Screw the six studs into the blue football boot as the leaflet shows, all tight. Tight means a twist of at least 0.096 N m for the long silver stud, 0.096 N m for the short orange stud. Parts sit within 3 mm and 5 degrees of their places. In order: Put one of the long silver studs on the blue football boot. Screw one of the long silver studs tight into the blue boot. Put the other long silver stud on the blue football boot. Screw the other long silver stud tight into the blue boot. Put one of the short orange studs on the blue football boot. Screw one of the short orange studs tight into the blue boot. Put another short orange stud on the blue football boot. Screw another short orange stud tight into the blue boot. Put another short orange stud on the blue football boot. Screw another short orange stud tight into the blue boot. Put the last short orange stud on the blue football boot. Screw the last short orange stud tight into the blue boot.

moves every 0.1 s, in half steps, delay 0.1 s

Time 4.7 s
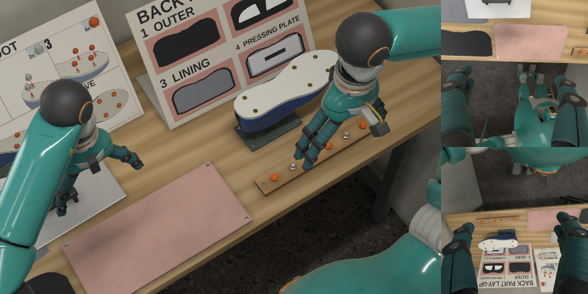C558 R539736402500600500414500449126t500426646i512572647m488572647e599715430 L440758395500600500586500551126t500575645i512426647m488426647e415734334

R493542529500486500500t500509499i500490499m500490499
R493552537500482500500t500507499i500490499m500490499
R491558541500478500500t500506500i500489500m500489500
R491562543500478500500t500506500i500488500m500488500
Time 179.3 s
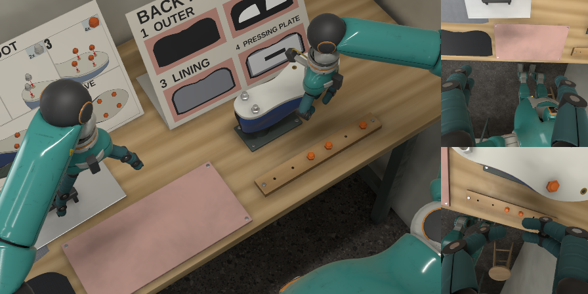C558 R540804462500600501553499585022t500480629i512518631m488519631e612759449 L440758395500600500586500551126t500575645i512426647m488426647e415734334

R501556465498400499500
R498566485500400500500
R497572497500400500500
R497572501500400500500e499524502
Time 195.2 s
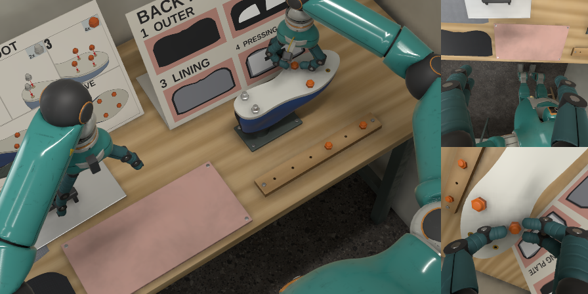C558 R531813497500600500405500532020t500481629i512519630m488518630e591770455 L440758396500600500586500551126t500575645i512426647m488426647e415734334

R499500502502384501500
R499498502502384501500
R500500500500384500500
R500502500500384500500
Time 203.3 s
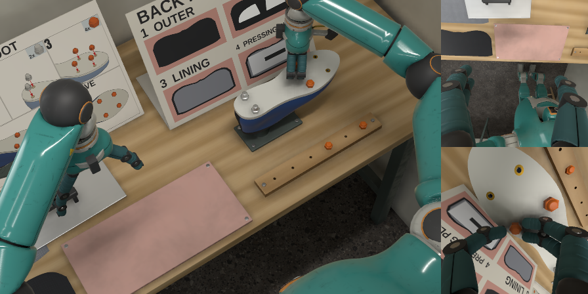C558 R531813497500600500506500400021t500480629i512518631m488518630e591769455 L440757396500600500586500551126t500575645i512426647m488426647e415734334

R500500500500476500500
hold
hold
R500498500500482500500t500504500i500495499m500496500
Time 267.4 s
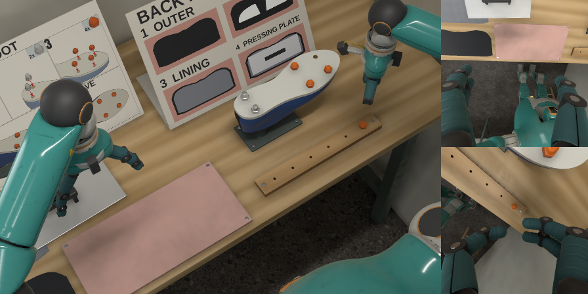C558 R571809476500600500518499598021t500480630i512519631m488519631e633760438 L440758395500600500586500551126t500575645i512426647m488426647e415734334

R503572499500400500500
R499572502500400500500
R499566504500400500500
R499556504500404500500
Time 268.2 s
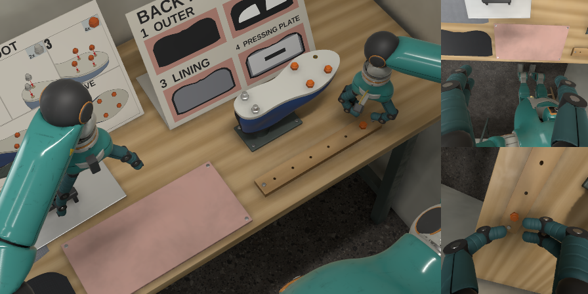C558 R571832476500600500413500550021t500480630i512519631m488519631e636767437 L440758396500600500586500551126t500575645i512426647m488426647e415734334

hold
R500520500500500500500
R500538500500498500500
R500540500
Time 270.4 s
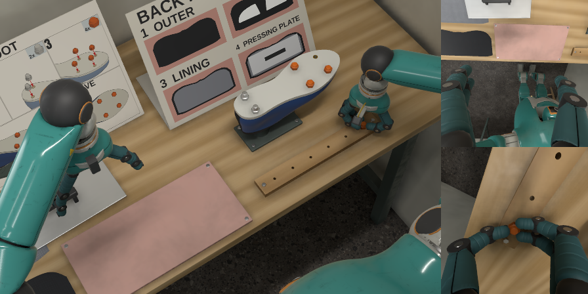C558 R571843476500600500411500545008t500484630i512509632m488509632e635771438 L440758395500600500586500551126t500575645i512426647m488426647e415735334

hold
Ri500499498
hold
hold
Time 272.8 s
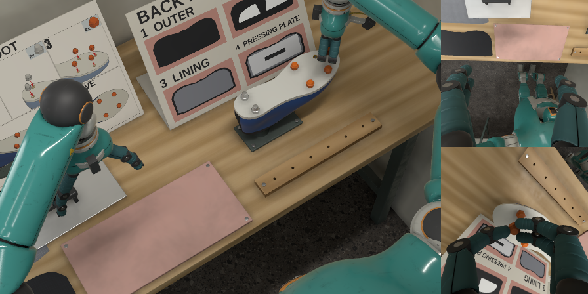C558 R550802498500600499474499403007t500485630i512509631m488510631e602766453 L440758396500600500586500551126t500575645i512426647m488426647e415734334

R483502520502476501500
hold
R499500502502498501500
hold
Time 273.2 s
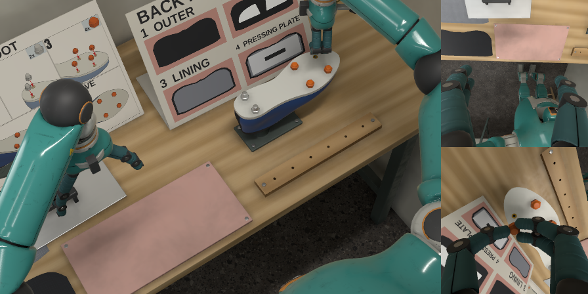C558 R543803504500600499505499400007t500485630i512509631m488510631e594765454 L440758396500600500586500551126t500575645i512426647m488426647e415734334

hold
R500516500
R500530500
R501534498
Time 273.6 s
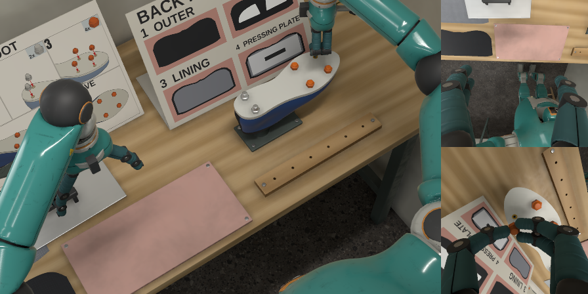C558 R543805504500600500505500400007t500485630i512509631m488510631e595766454 L440758395500600500586500551126t500575645i512426647m488426647e415734334

R501530498
R500524500
R500520500
R498514499
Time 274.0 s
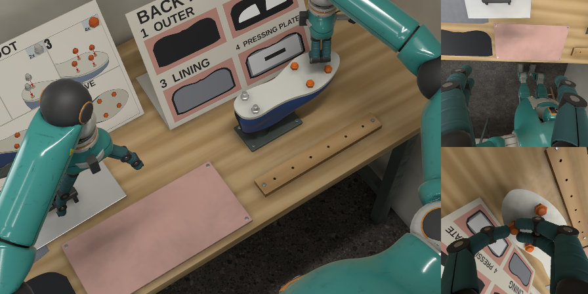C558 R544811504500600500505500400007t500485630i512509631m488510631e597769454 L440758396500600500586500551126t500575645i512426647m488426647e415734334

R500510500
R500508500
R500506500
R500504500i500499500
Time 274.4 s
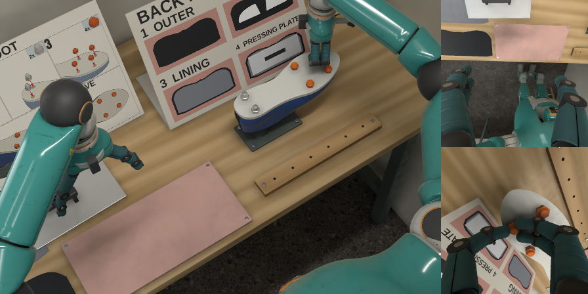C558 R544813504500600500505500400007t500485630i512509631m488510631e597770454 L440758396500600500586500551126t500575645i512426647m488426647e415734334

hold
hold
R500504500500548500500t500505498i500497499m500494497
R497504501500594500500m500494496
R497504501498612499500t500506497e498500499
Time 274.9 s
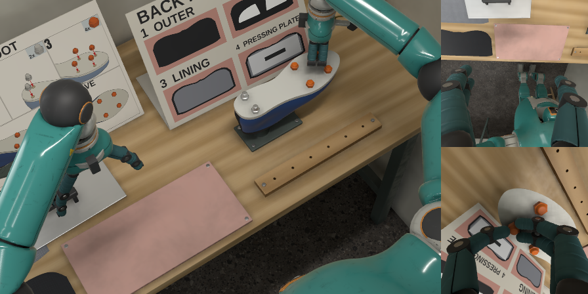C558 R544813504500600500491500400007t500485630i512509631m488510631e597771454 L440758395500600500586500551126t500575645i512426647m488426647e415734334

R497504501498616499500
R497502501500616500500i500496499
R497502501500614500500
R499502504500614500500
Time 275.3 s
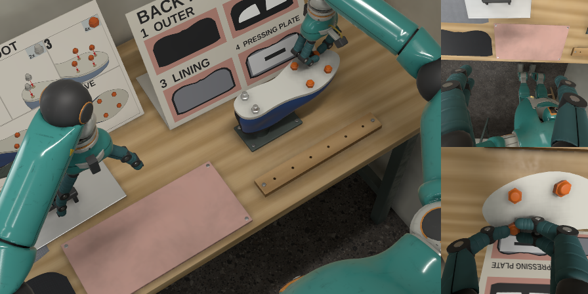C558 R543813504500600500414500449007t500485630i512509631m488509630e597771454 L440758395500600500586500551126t500575645i512426647m488426647e415734334

R499502504500616500500e497500501
R499502504500616500500
R499502504499614502500
R499502504499616502500
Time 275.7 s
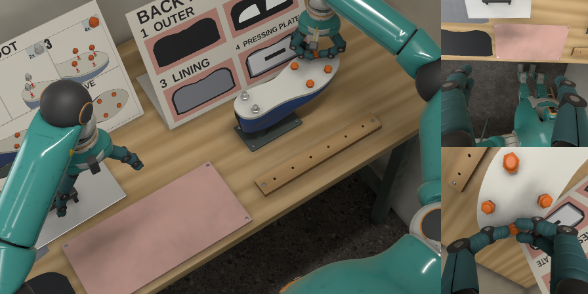C558 R543813504500600500402500521007t500485630i512509631m488509630e596772454 L440758395500600500586500551126t500575645i512426647m488426647e415734334

R501502504500614500500e498502499
R501502504500616500500
R501502504500616500500
R501502503500614500500e499498502
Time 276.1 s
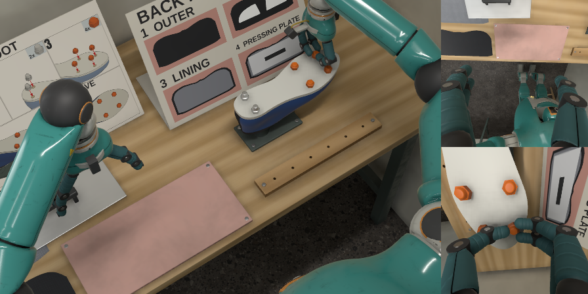C558 R543813505500600500462500592007t500485630i512508631m488509630e596772454 L440757395500600500586500551126t500575645i512426647m488426647e415734334

R501502503500614500500
R501502503500616500500
R501502503500616500500
R501502503499614502500
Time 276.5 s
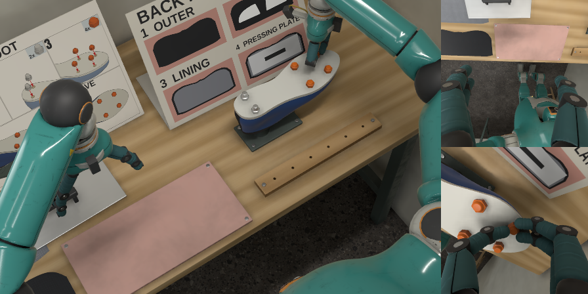C558 R544813505500600500544500590007t500485630i512508631m488509630e596773454 L440757395500600500586500551126t500575645i512426647m488426647e415734334

R501502503499614502500
R502502501498614499500e497498501
R500502500498614499500
R500502500500616500500
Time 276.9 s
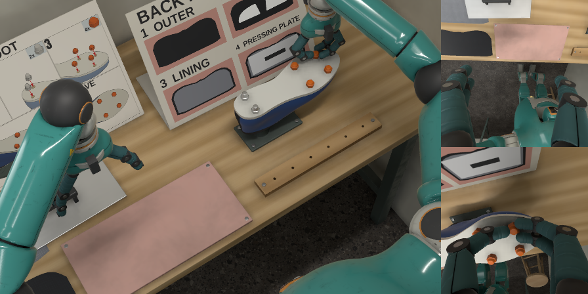C558 R544813504500600500597500526007t500485630i512508631m488509630e596774454 L440757395500600500586500551126t500575645i512426647m488426647e415734334

R500502500500608500500
R499502502500566500500
R499502502500524500500
hold
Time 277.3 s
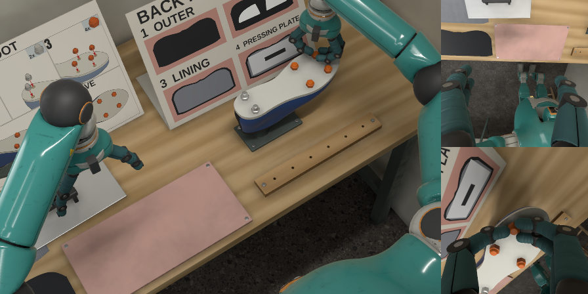C558 R544813504500600500594500465007t500485630i512509631m488510630e596775454 L440757395500600500586500551126t500575645i512426647m488426647e415734334

hold
R499500502t500504498i500498498m500495497
R499496502500494500500t500501499i500499499m500498499
R499494502500490500500t500499500i500501500m500501500
R499492502500480500500t500497500i500502500m500502500
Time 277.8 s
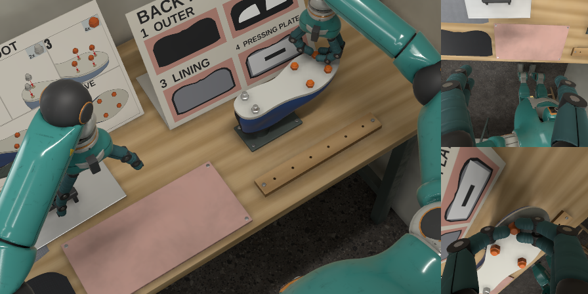C558 R544813504500600500594500465007t500485630i512509631m488510631e596775454 L440758395500600500586500551126t500575645i512426647m488426647e415734334

R499492502500444500500t500496500i500503500m500503500
R499496502500406500500t500495500i500505500m500504499
R499500502500388500500t500497500i500508499m500507499
R500500500500386500500t500499500m500507500e502490501
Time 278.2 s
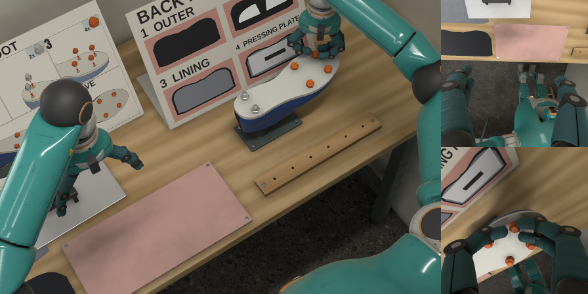C558 R543812504500600500600500495013t500482630i512512631m488512631e595774454 L440757395500600500586500551126t500575645i512426647m488426647e415734334

R499500497500384500500m500504500
R501498498500384500500i500501500m500501500
R501502498500384500500
R500500500500386500500
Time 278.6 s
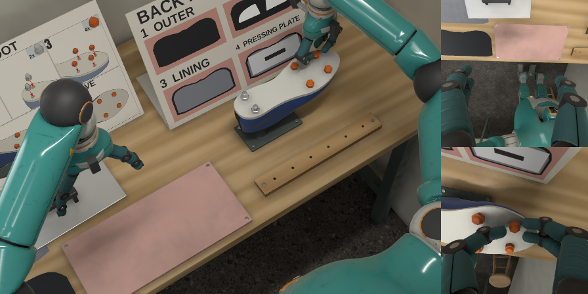C558 R543812504500600500561500579021t500480630i512518631m488519630e596773454 L440758395500600500586500551126t500575645i512426647m488426647e415734334

R500500500500386500500e503492499
R500500500500384500500
R502500501502384501500
R502502501500384500500
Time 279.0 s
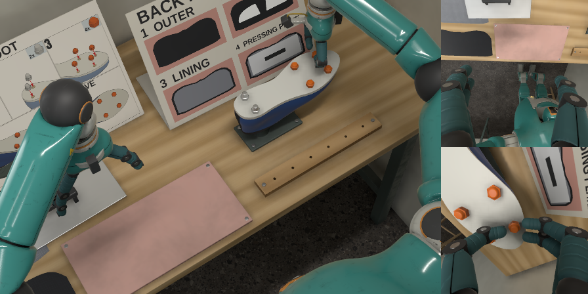C558 R543812504500600500490500600021t500480630i512518631m488519630e596772454 L440757396500600500586500551126t500575645i512426647m488426647e415734334

R502500501500386500500
R500500500500386500500e503494499
R499500502500386500500
R499498502500384500500
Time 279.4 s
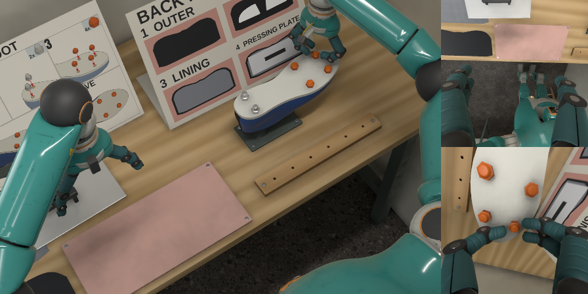C558 R544812504500600500412500548021t500480630i512518631m488519630e597771454 L440758396500600500586500551126t500575645i512426647m488426647e415734334

R499500502502386501500
R500500500502386501500
R502500501501384498500e503490499
R499500502501384498500
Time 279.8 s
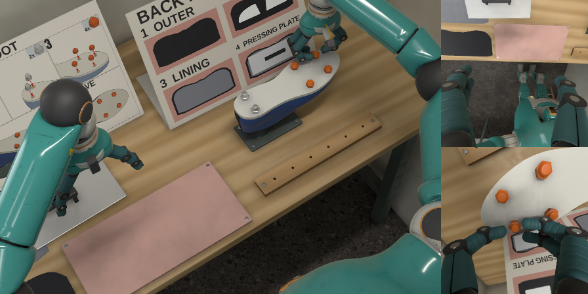C558 R544812505500600500403500475021t500480630i512518631m488519630e596771454 L440758396500600500586500551126t500575645i512426647m488426647e415734334

R499500502500386500500
R498500499500386500500
R500502500500386500500
R498504499500394500500
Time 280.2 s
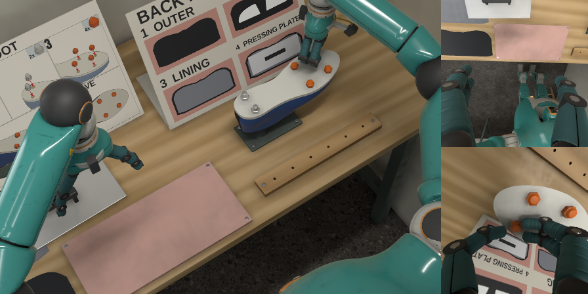C558 R544812505500600500456500410021t500480630i512518631m488519630e596770454 L440757395500600500586500551126t500575645i512426647m488426647e415734334

R498504499500434500500
R500502500500476500500
hold
R500500500500500500500
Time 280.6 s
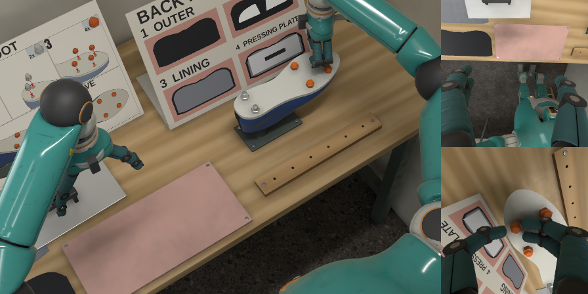C558 R543812505500600500517500401021t500480630i512518631m488519630e596770454 L440758396500600500586500551126t500575645i512426647m488426647e415734334

R500500500500496500500t500505500i500496500m500496500
R500502500500474500500t500506500i500495500m500495500
R500502500502454501500i500495500m500495500
R500502500502466501500t500503500i500495500m500495500
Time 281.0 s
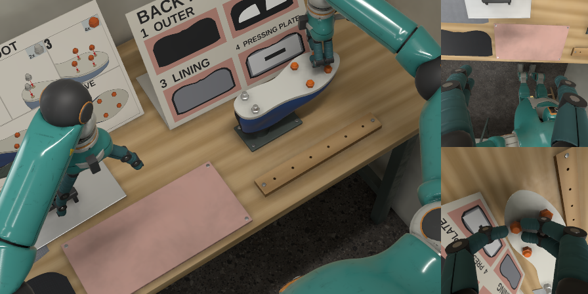C558 R543812505500600500525500403015t500484630i512515631m488516630e596770454 L440758396500600500586500551126t500575645i512426647m488426647e415734334

Rt500503500i500495500m500495500
Rt500503500i500495500m500495500
R500500500498502499500t500499500i500500499m500495500
R500502500498504499500i500500499m500494499
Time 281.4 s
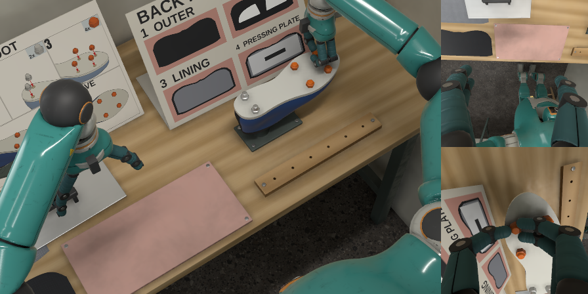C558 R543813505500600501539500408008t500487630i512511631m488512631e597771454 L440757395500600500586500551126t500575645i512426647m488426647e415734334

R500502500500506500500m500494499e505494497
R501502503500512500500m500493499
R501502503500522500500t500503499i500499500m500498498
R501502503500556500500t500505498i500497499m500497497
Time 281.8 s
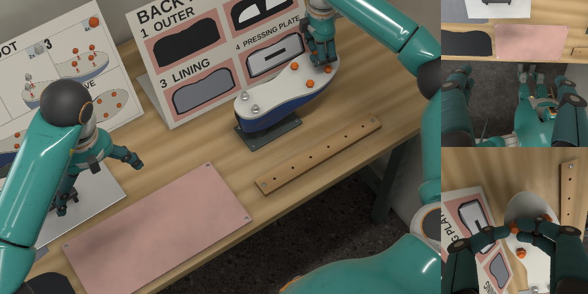C558 R543812504500600500534500406008t500485630i512511630m488510632e597770454 L440757395500600500586500551126t500575645i512426647m488426647e415734334

R501502503500592500500m500496497
R501502503500608500500t500505497i500496498m500494496
R502502501500610500500i500495498
R502502501500612500500t500505497e502498501
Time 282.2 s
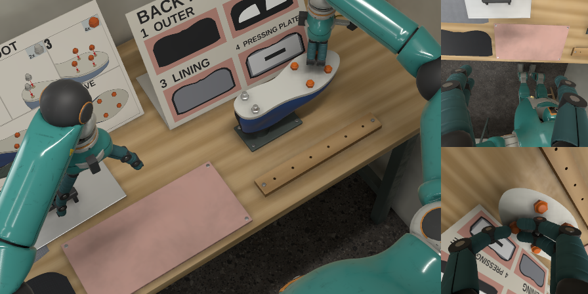C558 R544813505500600500477500403007t500487630i512511631m488511632e597771454 L440758395500600500586500551126t500575645i512426647m488426647e415734334

R502502501500612500500
R502502501500610500500
R502502501498610499500
R500502500497610501500
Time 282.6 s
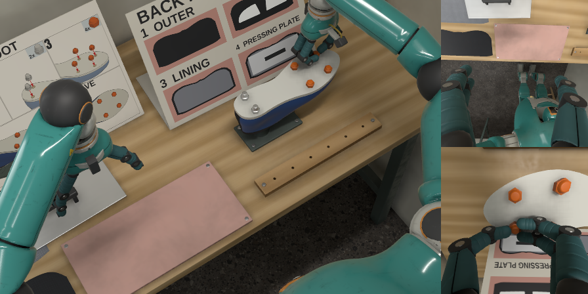C558 R544813504500600500418500443007t500487629i512511630m488510632e597771454 L440758395500600500586500551126t500575645i512426647m488426647e415734334

R500502500500610500500e503500499
R500500500500610500500
R500500500500610500500
R500500500500612500500
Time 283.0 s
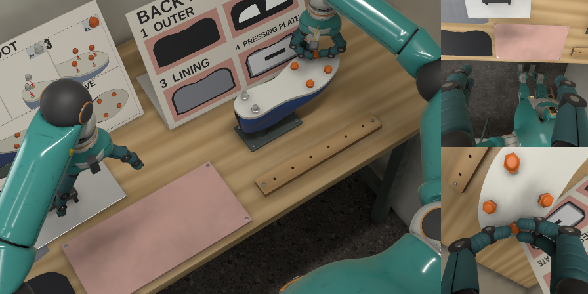C558 R544813504500600500405500532007t500487629i512511631m488510632e597771454 L440757395500600500586500551126t500575645i512426647m488426647e415734334

R500500500500612500500
R500500500500610500500e503500499
R499500502500610500500
R499500502500610500500
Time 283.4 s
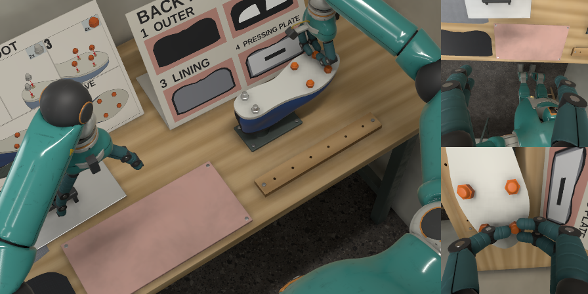C558 R544813504500600500460500592007t500487629i512511631m488510632e597772454 L440758396500600500586500551126t500575645i512426647m488426647e415734334

R499500502500610500500
R499500502500610500500e500500500
R499500502499612502500
R499500502499610502500
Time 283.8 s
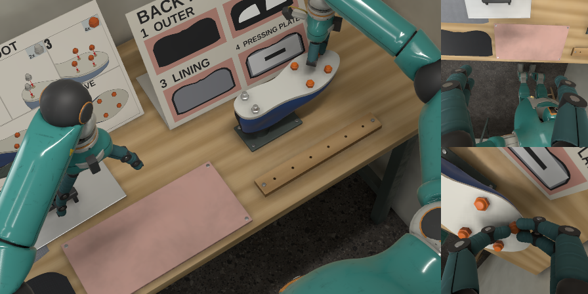C558 R544813504500600500530500595007t500486630i512511631m488510632e596773454 L440757395500600500586500551126t500575645i512426647m488426647e415734334

R499500502500610500500
R499500502500610500500
R499500502500610500500
R499500502500610500500e495496503
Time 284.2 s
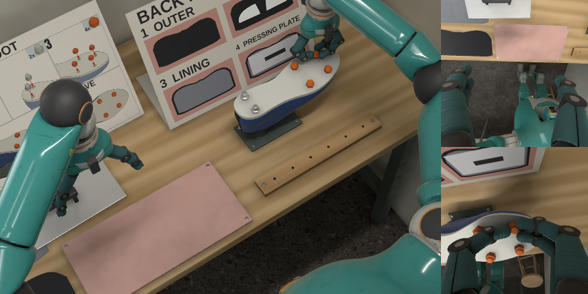C558 R543813504500600500591500542007t500486630i512511631m488510632e596774454 L440757395500600500586500551126t500575645i512426647m488426647e415734334

R499500502500602500500
R499500502500564500500i500495497
R499500502500524500500
hold
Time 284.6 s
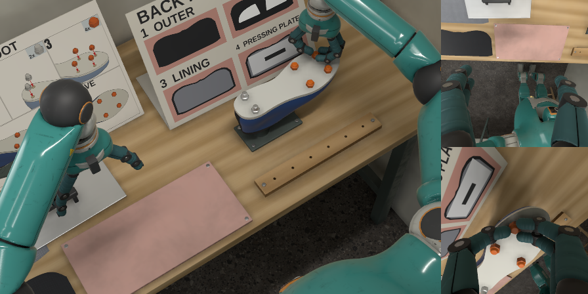C558 R543813504500600500594500465007t500486630i512511631m488510632e596774454 L440758395500600500586500551126t500575645i512426647m488426647e415734334

hold
R499498502500496500500t500504498i500496497m500496497
R499496502500494500500t500501499i500499499m500499499
R499494502500490500500t500499500i500501500m500501500
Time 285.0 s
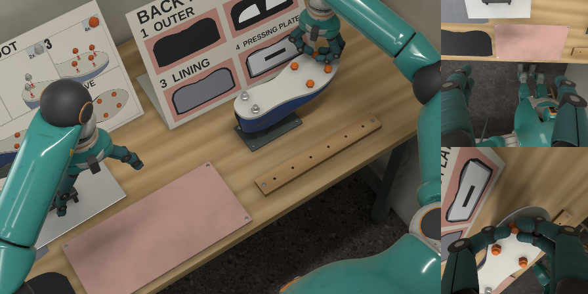C558 R543813504500600500593500464007t500486630i512511631m488510632e595774454 L440758395500600500586500551126t500575645i512426647m488426647e415734334

R499492502500480500500t500497500i500502500m500502500
R499494502500442500500t500496500i500504500m500503500
R500498500500404500500t500495500i500505500m500504499
R500500500500386500500i500506500m500508499
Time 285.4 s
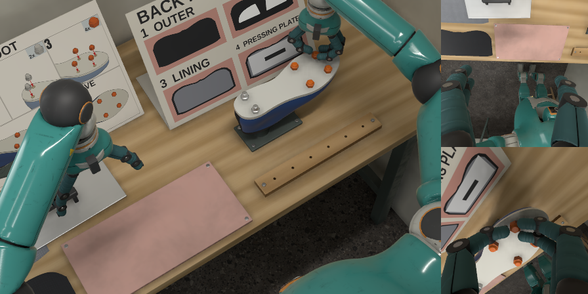C558 R543812504500600500599500484011t500484629i512513631m488512632e595774454 L440757395500600500586500551126t500575645i512426647m488426647e415734334

R500502500500384500500i500504500m500507499
R501500498500384500500m500503499e504492499
R501500498500386500500
R500500500500384500500
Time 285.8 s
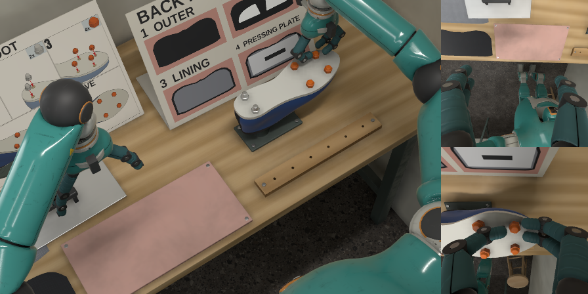C558 R543812504500600500583500556020t500481629i512518631m488519631e596773454 L440758396500600500586500551126t500575645i512426647m488426647e415734334

R500502500500384500500
R500500500500384500500
R503500499500384500500e504492499
R502500501500384500500
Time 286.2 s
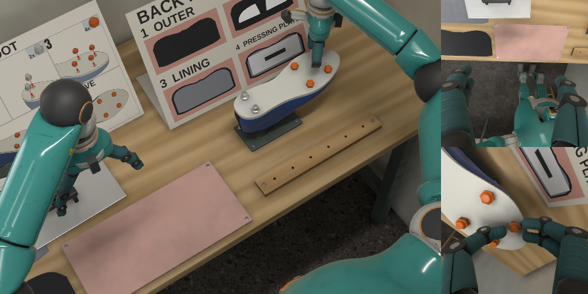C558 R543812504500600500511500599021t500480629i512518631m488519631e596773454 L440758396500600500586500551126t500575645i512426647m488426647e415734334

R502498501500384500500
R500500500500384500500
R500500500500384500500
R500500500502384501500e504492501
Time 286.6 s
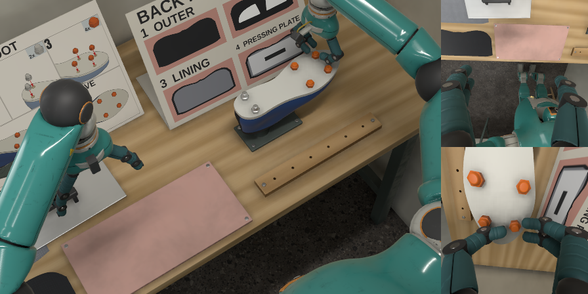C558 R544812504500600500423500564021t500480629i512518631m488519631e596772454 L440758396500600500586500551126t500575645i512426647m488426647e415734334

R499500502502384501500
R501500503500384500500
R500500500500384500500
R498500499500384500500
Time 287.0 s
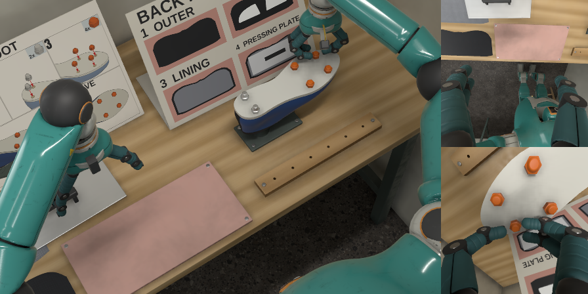C558 R544812505500600500402500482021t500480629i512518631m488519631e597771454 L440757395500600500586500551126t500575645i512426647m488426647e415734334

R499500502500384500500e498492499
R499500502502384501500
R500500500502384501500
R500504500501384498500
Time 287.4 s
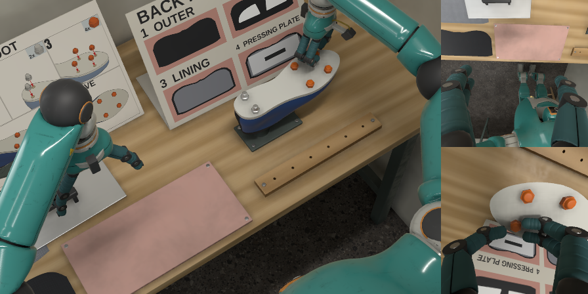C558 R544812505500600500441499419021t500480629i512518631m488519631e597770454 L440757396500600500586500551126t500575645i512426647m488426647e415734334

R498504499501392498500
R498502499500432500500
hold
hold
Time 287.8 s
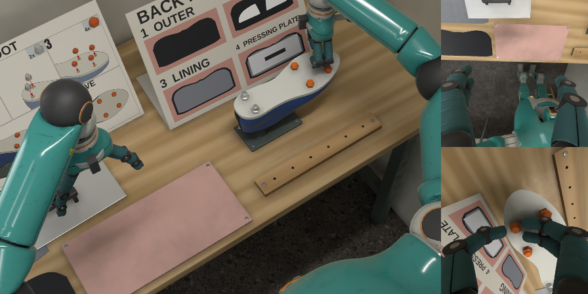C558 R544812505500600500517500401021t500480629i512518631m488519631e596770454 L440758396500600500586500551126t500575645i512426647m488426647e415734334

R500502500500500500500
hold
R500500500500498500500t500505500i500496500m500496500
R500500500500484500500t500506500i500495500m500495500
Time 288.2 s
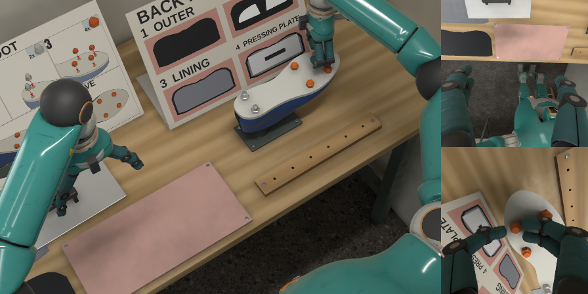C558 R543812505500600500522500402021t500480629i512518631m488519631e596770454 L440758396500600500586500551126t500575645i512426647m488426647e415734334

R500502500500470500500i500495500m500495500
R500504500500478500500t500503500i500495500m500495500
R500502500t500503500i500495500m500495500
Rt500503500i500495500m500495500
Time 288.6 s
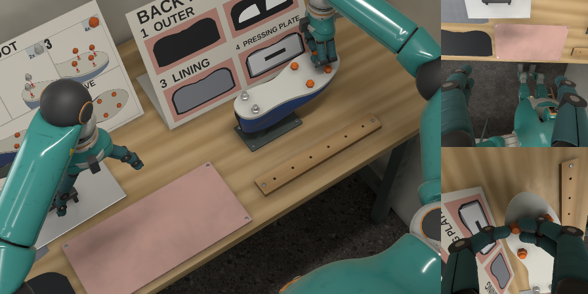C558 R543813505500600500535500406010t500486629i512513631m488513631e596771454 L440758396500600500586500551126t500575645i512426647m488426647e415734334

R500500500500502500500t500498500i500499500m500495500
R500500500500504500500i500500499m500494499
R499502502500506500500m500494499
R499502502500510500500t500501500i500499500m500496499
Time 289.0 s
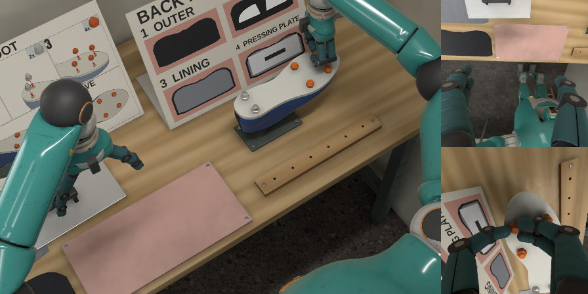C558 R543813504500600500534500406008t500485630i512511631m488511632e596771454 L440758395500600500586500551126t500575645i512426647m488426647e415734334

R499502502500522500500t500503499i500497499m500497498
R501502503500556500500t500505498i500495498m500496497e505494497
R501502503500592500500t500506497i500495497m500495496
R501500503500608500500t500505497
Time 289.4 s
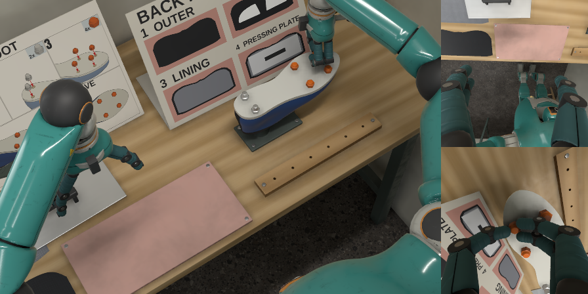C558 R543813504500600500514500401007t500486629i512511631m488510632e597770454 L440757395500600500586500551126t500575645i512426647m488426647e415734334

R501502503500610500500i500494497m500494496
R501500503500610500500
R502500501500610500500t500505498
R500500500500610500500e499496502
